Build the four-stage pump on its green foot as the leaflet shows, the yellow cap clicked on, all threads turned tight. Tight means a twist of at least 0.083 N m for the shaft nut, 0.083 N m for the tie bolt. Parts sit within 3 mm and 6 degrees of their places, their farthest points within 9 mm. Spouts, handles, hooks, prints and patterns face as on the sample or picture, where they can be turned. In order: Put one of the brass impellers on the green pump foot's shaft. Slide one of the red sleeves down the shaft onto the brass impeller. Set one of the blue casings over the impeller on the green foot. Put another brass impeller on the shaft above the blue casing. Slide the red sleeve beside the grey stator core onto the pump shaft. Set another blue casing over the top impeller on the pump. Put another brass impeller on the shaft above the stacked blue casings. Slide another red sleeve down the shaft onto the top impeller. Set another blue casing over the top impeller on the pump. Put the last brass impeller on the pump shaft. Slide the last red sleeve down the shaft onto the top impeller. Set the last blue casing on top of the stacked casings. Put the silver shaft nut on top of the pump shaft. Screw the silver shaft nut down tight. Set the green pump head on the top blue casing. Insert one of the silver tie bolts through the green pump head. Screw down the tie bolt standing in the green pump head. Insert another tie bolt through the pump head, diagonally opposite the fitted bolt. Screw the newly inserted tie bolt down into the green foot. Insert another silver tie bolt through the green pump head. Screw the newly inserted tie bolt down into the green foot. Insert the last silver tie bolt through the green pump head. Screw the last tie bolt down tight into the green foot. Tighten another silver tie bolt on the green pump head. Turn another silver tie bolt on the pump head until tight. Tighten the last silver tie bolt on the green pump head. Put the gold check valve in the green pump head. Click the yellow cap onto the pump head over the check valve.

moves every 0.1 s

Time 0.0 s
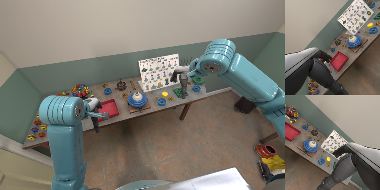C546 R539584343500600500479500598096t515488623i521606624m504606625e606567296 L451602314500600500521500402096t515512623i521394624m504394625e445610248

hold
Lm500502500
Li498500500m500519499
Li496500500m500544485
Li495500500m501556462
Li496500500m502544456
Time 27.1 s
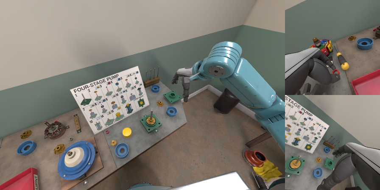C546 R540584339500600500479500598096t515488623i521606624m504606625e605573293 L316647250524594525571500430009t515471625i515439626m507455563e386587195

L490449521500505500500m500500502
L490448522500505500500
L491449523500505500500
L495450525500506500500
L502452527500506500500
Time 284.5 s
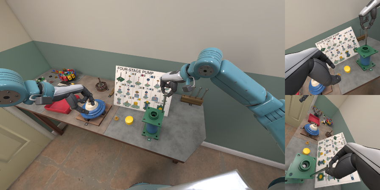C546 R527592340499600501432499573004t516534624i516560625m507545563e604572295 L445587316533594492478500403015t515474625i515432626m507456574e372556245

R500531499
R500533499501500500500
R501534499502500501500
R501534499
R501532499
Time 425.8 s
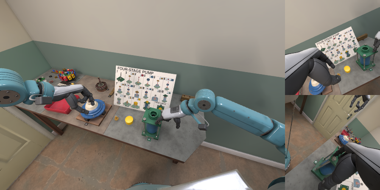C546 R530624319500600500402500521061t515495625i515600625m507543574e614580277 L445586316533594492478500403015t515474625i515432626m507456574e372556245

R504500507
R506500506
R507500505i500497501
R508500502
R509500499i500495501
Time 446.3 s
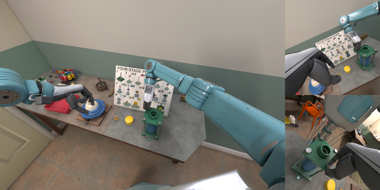C546 R507624346500600501463501407007t515529625i516560626m506544574e550566314 L445586316533594493478500403015t515474625i515432626m507456574e372556246

R501503501500533500500i500494500
R501503501500534500500t501508498i501494498
R501503501500534500500t502521494i503483493m500500498e540513491
R500503502501534500500t503531488i505473486m500500497
R500503502501534501500t503532487i505470484
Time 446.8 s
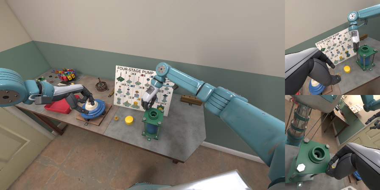C546 R507624346501600500417501444002t514533624i517556625m506544572e570573311 L445586316533594493478500403015t515474625i515432626m507456574e372556246

R500503502500532501500t504531487i505470484m500500497
R499502503500521501500m500500497
R499502504t509530487i505472485m500500497
Rt511531486m500500497
hold
Ri505474486m500500497
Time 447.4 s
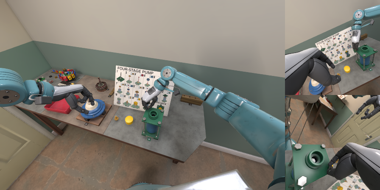C546 R508624345500600500406500465001t511534624i517554625m507544567e578576307 L445586316533594493478500402015t515474625i515432626m507456574e372556246

R499502505501506500500
R499502505501513500500
R499502505501519501500t511531486m500500497
R499502506500521501500
R500502506500521500500
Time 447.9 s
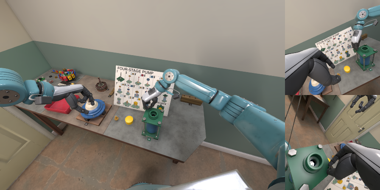C546 R507624345500600500401500486000t511534624i517554625m507544563e583577305 L445586316533594493478500403015t515474625i515432626m507456574e372556246

R500502506501521500500
R500502506501522500500
R501502506501522501500t513531486m500501500
R501502506501518501500
R502502506501513500500
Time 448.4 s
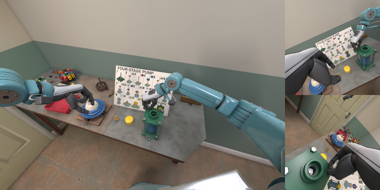C546 R507624345500600500402500520001t510534624i517554625m507545563e589579301 L445586316533594493478500403015t515474625i515432626m507456574e372556246

R502502506500510500500
R502502506500509500500
R502502506501508500500t515531486e503498499
R500501501500499500500
Rt498520491i505474486
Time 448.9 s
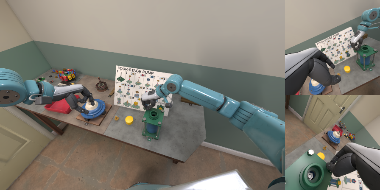C546 R506624345500600500404500529000t524546620i517552624m507545563e590579300 L445586316533594493478500403015t515474625i515432626m507456574e373556246

Rt495517491
Rt494516492
Ri506474486
Rt495517491
Rt495513493i505477488m500501498
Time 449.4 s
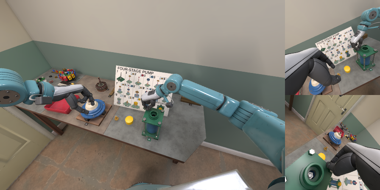C546 R506624344499600499404500528000t524548620i517551624m507545563e590579300 L445586316533594493478500403015t515474625i515432626m507456574e372556246

Rt491486504i498510502m500499508
R503500503t491480504i497516502
R503499503t492478503i497518502
Rt496484502i498517502
R501499501t499492500m500500502
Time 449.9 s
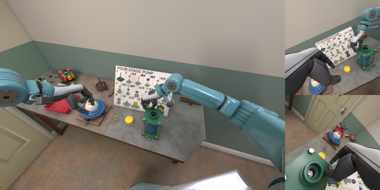C546 R507624345500600500404500528014t516527624i515568626m507544571e590578300 L445586316533594492478500403015t515474625i515432626m507456574e372556245

R503499503t500498500i500503500m500500502
R504499505
R503499505500500499500i500499500m499500502
Rt499501501
hold
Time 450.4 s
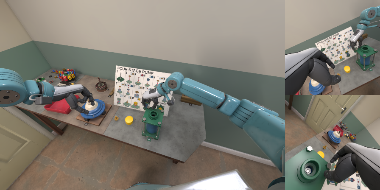C546 R508624347501600500404501528017t516525624i515571626m506544573e590578301 L445586316533594492478500403015t515474625i515432626m507456574e372556245

Rm500500501
hold
hold
R498501498501500501500
R498500498501493501500
R499500499500482500500
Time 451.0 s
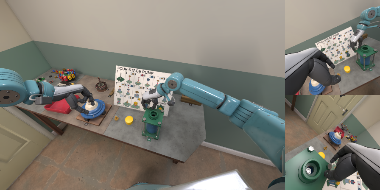C546 R508624346500600501402500521017t515525625i515570626m506544574e589578301 L445586316533594493478500403015t515474625i515432626m507456574e372556246

R500500500500469499500
R500500500500457499500
R499500500500449500500
R499500500500446500500
R499500500500451500500
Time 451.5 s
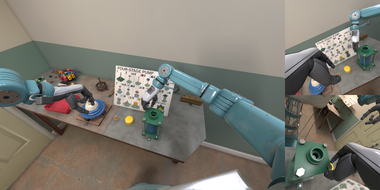C546 R507624346500600500418500443017t515525625i515570626m506544574e574574309 L445586316533594492478500402015t515474625i515432626m507456574e372556245

R500499500500461500500
R500500500500474500500t500505500i500496500
R501502500
R500502501501497499500t500505500
R501503501t500505500
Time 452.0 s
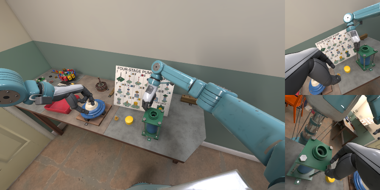C546 R507624346500600500440500420011t515530625i514569627m506544574e561570313 L445586316533594493478500403015t515474625i515432626m507456574e372556246

Rt500504500
Rt500500499i500496500
Rt500507497i501487497m500500499
Rt501518494i503477493m500500497
Rt503528488i506469486
R500502500500502500500t503529488i505473487m500500497
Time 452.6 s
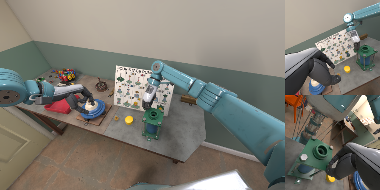C546 R507624346500600500440500420003t515534623i516560625m506544572e561570313 L445587316533594492478500403015t515474625i515432626m507456574e372556245

R500502500500508500500i505473487m500500497
R500502499500515500500m500500497
R500502499500519500500m500500497
R500503500500520500500t505528488m500500497
R500503500500520500500i504473487m500500497
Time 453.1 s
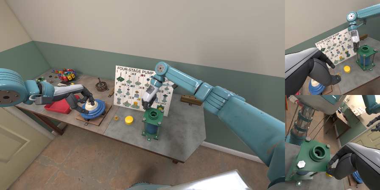C546 R507624346500600501422501437001t513535623i517559625m506544568e569573311 L445586316533594493478500403015t515474625i515432626m507456574e372556246

R500503500500520501500
R500503500500520501500t508526489i504475488m500500497
R501506501499521500500t505518492i503481491
R501506501499521500500t506518492m500501498
R502506501500520500500t507520491i504480490
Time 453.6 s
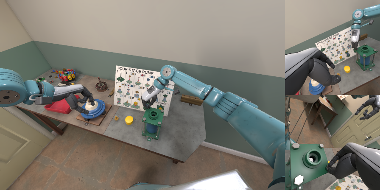C546 R507623346500600501405500468000t510539622i517554623m506544564e578576307 L445586316533594493478500403015t515474625i515432626m507456574e372556246

R502506501500515500500
R502506501499510500500t508522490i504479489
R502506501499508499500
R502506501500508499500t509523489i504478488
R503506500500508499500
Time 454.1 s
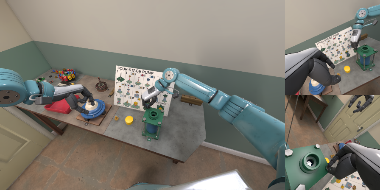C546 R507623346500600501401500486000t509539622i518554623m506545563e582577305 L445586316533594493478500403015t515474625i515432626m507456574e372556246

R503506500500508500500e508500497
R503506500500512500500
R503506501499516499500
R503506500499515499500
R503506499499511499500
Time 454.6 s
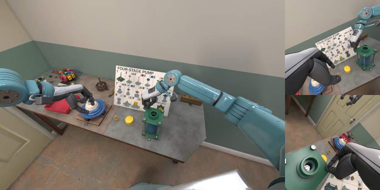C546 R507623347499600501400499506000t508540621i518552622m506545563e587577303 L445586316533594493478500403015t515474625i515432626m507456574e372556246

R504506498500508500500
R504506498500507500500
R504506498499507499500
R504506498499507499500
R504506498499507499500
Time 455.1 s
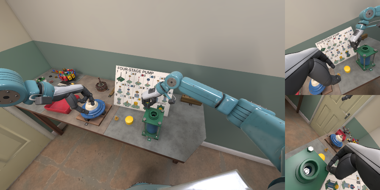C546 R507623347499600501402499518000t507541620i518552622m506545563e589578301 L445587316533594492478500403015t515474625i515432626m507456574e372556245

R504506498499507499500
R504506498499507499500
R504506498499507499500
R501500500500498500500
hold
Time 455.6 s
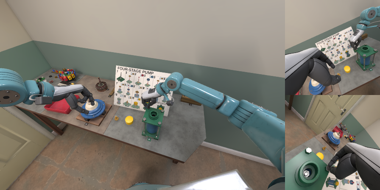C546 R507623347499600501403499525000t506543620i518552622m506545563e589578301 L445586316533594492478500403015t515474625i515432626m507456574e372556245

hold
Rt509514494i503486493m500500499
Rt509515494i503486493
hold
Rt509513495i502489494m500500501
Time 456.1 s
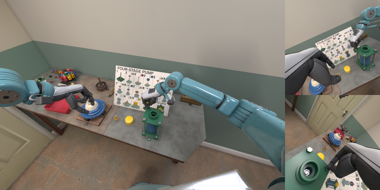C546 R507623347499600501403499523000t509548619i518544620m506545563e589578301 L445586316533594493478500403015t515474625i515432626m507456574e372556245

R500500500t508500500i500501500m500498503
Rt506484505i497517505m500500506
R500499500t505478505i497523505m500497509
R500501500m500500509
R501504499499500499500t505485503
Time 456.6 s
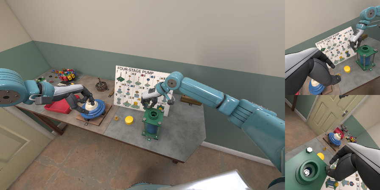C546 R507623347499600501403499523009t513529623i516565625m506543573e589578301 L445586316533594492478500403015t515474625i515432626m507456574e372556245

R501504499m500501502
Rt501498501m500501501
hold
hold
R501500500499500500500
R501500499499498499500
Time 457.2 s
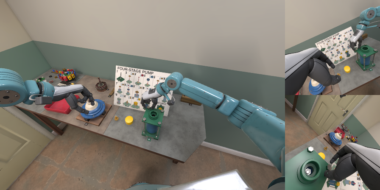C546 R507624346500600500403500523015t515526625i516567625m506544574e589578301 L445586316533594492478500403015t515474625i515432626m507456574e372556245

R501500500500488499500
R500500500500477500500
R500500500500464500500
R500500500500454500500
R499500501500449500500
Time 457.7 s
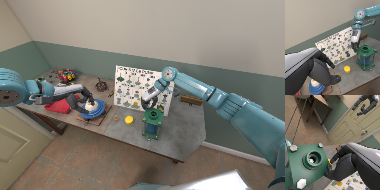C546 R507624346501600500406500466015t515526625i516567625m506544574e580576306 L445586316533594492478500402015t515474625i515432626m507456574e372556245

R499500501500450500500
R499499500500458500500
R500500500500468500500t500504500i499498500
R501501500500482500500t500506500i499496500
R500502500t501506500i500496500
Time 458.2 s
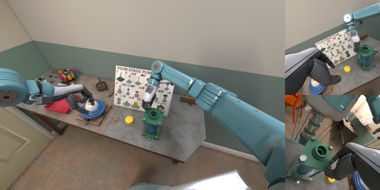C546 R507624346500600499440499420010t515530625i515565625m507544574e561570313 L445586316533594493478500403015t515474625i515432626m507456574e372556245

R500502500t500505500i500495500
R500502500t500501500i500495500
hold
Rt500500499i501494500
Ri501494500
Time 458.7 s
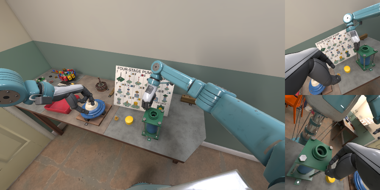C546 R507624346500600499440499420007t515530625i515560626m507544575e561570313 L445586316533594493478500403015t515474625i515432626m507456574e372556246

Ri501494500
Rt500501500i501493500
R501503501500504499500t501507498i501492497m500500499
R501503501500512499500t502519494i503481492m500500497
R501503501501518500500t504530488i506472484
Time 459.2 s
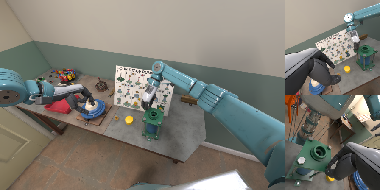C546 R507624346500600499432500427004t514531624i516556626m507544573e562571312 L445586316533594493478500403015t515474625i515432626m507456574e372556246

R502502501501520500500t504532486i506470483m500500497
R501502501500521500500t505532487i506470484m500500497
R501502501500521500500m500500497e523505493
R501502501500521500500t508531487m500500497
R501502501500521500500m500500497
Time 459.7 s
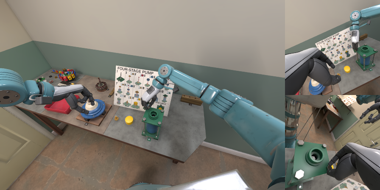C546 R507624346501600499410500456002t509533623i517556625m507544568e574574309 L445586316533594493478500403015t515474625i515432626m507456574e372556246

R501502502500521500500
R501502502500521500500t513530487m500500497
R501502502501518500500
R501502502501513501500t516529488m500500497
R501503503500510501500
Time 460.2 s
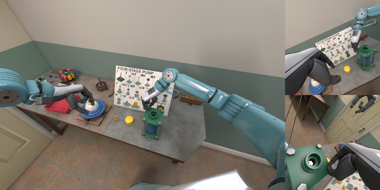C546 R507624346500600500402500483000t506535622i518555625m507544565e582576306 L445586316533594493478500403015t515474625i515432626m507456574e372556246

R500501501500499500500t518529488m500501498
hold
Rt509524490i504475486
Rt508525489
Rt508526488i505475485
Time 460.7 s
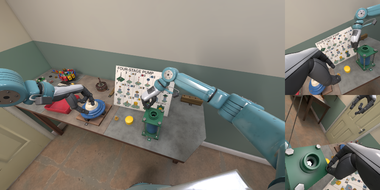C546 R506623346500600501402500480000t510537623i517551624m507545563e581576306 L445587316533594493478500403015t515474625i515432626m507456574e372556246

Rt508525489
R502504500t507520493i503481490m500499501
Rt506505499i501498498m500498504
R502503500t505492501i498513501m500497508
Rt505488502i497517502m500499509
R503505499t505486502i497518502m500501507
R505508500t504486502i498510500
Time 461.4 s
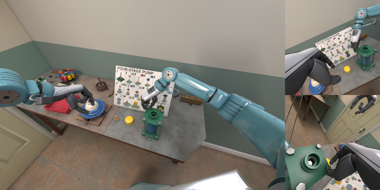C546 R507624346501600500402501480011t515528624i515566626m507543572e582576306 L445587316533594492478500403015t515474625i515432626m507456574e372556246

R503505501499501500500t502494501i500502500
Rt500497501
hold
R502503500
Ri500499500
R501503500
Rt499497501
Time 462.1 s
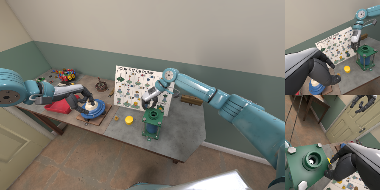C546 R508624346501600500402501481015t516526624i515568626m507544574e582576306 L445587316533594493478500403015t515474625i515432626m507456574e372556246

R500502501500496501500
R501502501500486501500
R501502501500475500500t498497500
R500503501500464500500
R500503501500460500500
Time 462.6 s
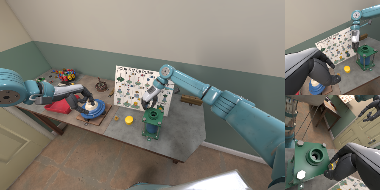C546 R508624346501600500413501450017t515524625i515569626m507544574e573574309 L445587316533594493478500402015t515474625i515432626m507456574e372556246

R500501500500465500500t499500500
R501501498500475500500t501506500i501498500
R503502497500487499500t501507500
R504503498500495499500t501507500
Rt500505500
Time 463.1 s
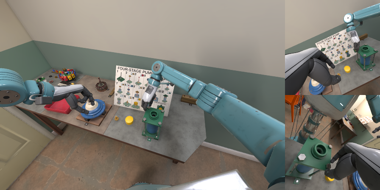C546 R507624346499600501438500422013t515530625i514571626m507544574e562570312 L445587316533594492478500403015t515474625i515432626m507456574e373556245

Rt500505499
Rt500501499i501496499
Rt501510497i503486497m500500499
Rt502521492i504474492m500500497
Rt503531486i506464486
R505503498499500498500m500500497
R505503497499506498500i506466486m500500497
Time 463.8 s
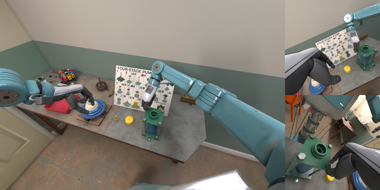C546 R507625347498600501438499422007t516534623i514568626m507544571e561570312 L445587316533594492478500403015t515474625i515432626m507456574e373556245

R505503495500513498500m500500497
R506502495500517498500t502528488m500500497
R505502495499519498500m500500497
R505502495499519498500e524506493
R504502495499519498500m500500497e523504493
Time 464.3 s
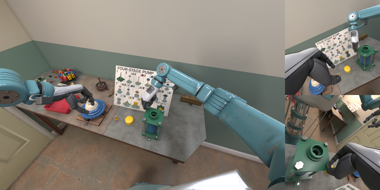C546 R507625347499600500417500444001t512537623i516563625m507544566e571574309 L445587316533594492478500403015t515474625i515432626m507456574e372556245

R504502495499519499500
R503502495499519499500t508525488i504473488m500500497
R503502495500520499500
R502502495500520499500t510527488i504473488m500501498
R502502495499520499500
